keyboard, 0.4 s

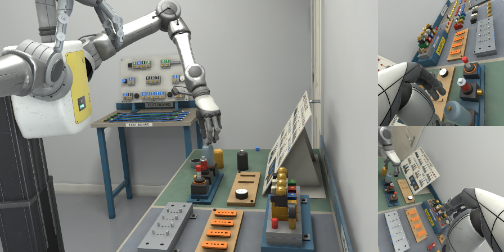R -216 13 857, 0 100 0, 93 0 36, 104, tips 9 -10 133, 25 112 135, 7 113 135, -11 113 131. L 36 375 1347, -1 100 0, -41 0 91, 50, tips 13 -18 134, 25 -84 135, 7 -84 135, -11 -43 71. Base. Camera 535, -2 24 97, 100 8 0

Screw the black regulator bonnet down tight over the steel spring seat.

R> s1 L> d24 w16 q21
